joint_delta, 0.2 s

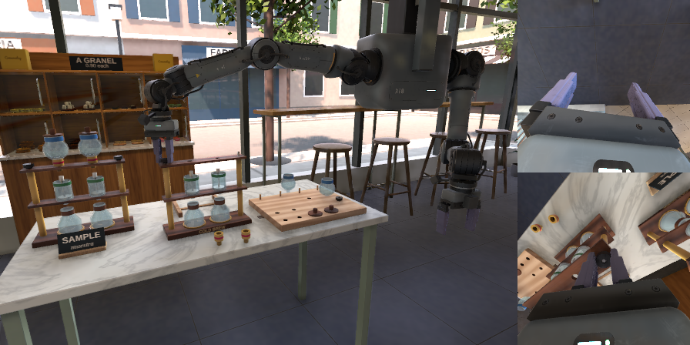R joints -28 103 -72 35 24 64 -48, 108 -919 985, 0 0 -100, -27 -96 0, 26. L joints 9 -7 -39 89 -1 -100 41, 390 -50 772, 0 0 -100, 0 100 0, 94. Torso joints 429. Base. Camera 1110 -818 1181, -95 20 -25, 21 98 -2

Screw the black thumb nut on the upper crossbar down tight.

R542517505539386495661490 L499501500501500500500500 B500500500
